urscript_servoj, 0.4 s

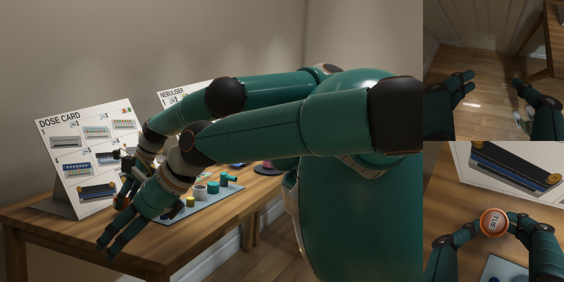R joints 119 -20 138 96 -67 -48 32, 583 -239 43, 42 -7 -91, -12 -99 1, 38, tips 0 -28 145, 12 28 146, -12 27 146. L joints 45 111 -39 130 -97 37 -60, 451 342 203, 58 -21 -79, -34 -94 0, 65, tips 0 42 146, 12 -40 147, -12 -40 147. Torso joints 466. Base. Camera 257 1186 602, 5 -97 -25, -100 -6 3
servoj([2.0793, -0.3441, 2.4163, 1.6726, -1.1618, -0.8345, 0.5575]) # right
rq_move(178) # right
set_thumb([0.000, -0.028, 0.145]) # right
set_index([0.012, 0.028, 0.146]) # right
set_middle([-0.012, 0.027, 0.146]) # right
servoj([0.7888, 1.9459, -0.6863, 2.2630, -1.6889, 0.6482, -1.0503]) # left
rq_move(123) # left
set_thumb([0.000, 0.042, 0.146]) # left
set_index([0.012, -0.040, 0.147]) # left
set_middle([-0.012, -0.040, 0.147]) # left
set_torso([0.466])
set_base([0.000, 0.000, 0.0000])

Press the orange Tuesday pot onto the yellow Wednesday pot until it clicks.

servoj([2.2478, -0.3745, 2.4035, 1.8357, -1.2516, -0.9472, 0.5565]) # right
rq_move(207) # right
set_thumb([0.000, 0.000, 0.133]) # right
set_index([0.012, 0.003, 0.138]) # right
set_middle([-0.012, 0.004, 0.138]) # right
servoj([0.7859, 1.9386, -0.6883, 2.2608, -1.6945, 0.6514, -1.0491]) # left
set_index([0.012, -0.042, 0.147]) # left
set_middle([-0.012, -0.041, 0.147]) # left
set_torso([0.467])
